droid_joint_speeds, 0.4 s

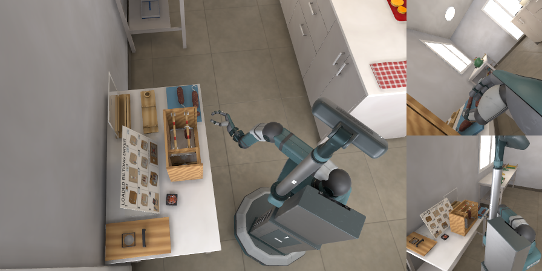R joints -74 91 76 -80 93, 216 672 872, -36 93 8, 93 36 0, 30, tips 15 24 124, 21 69 125, 4 70 125. Torso joints 736. Base. Camera -504 330 2426, 35 20 -92, 51 -86 1

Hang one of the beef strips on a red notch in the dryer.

[0.00, 0.00, 0.00, 0.00, 0.00, 0.68, 0.000, 0.000, 0.000, 0.000, 0.000, 0.000, 0.000, 0.000, 0.000, 0.000, -0.110, 0.000, 0.000]
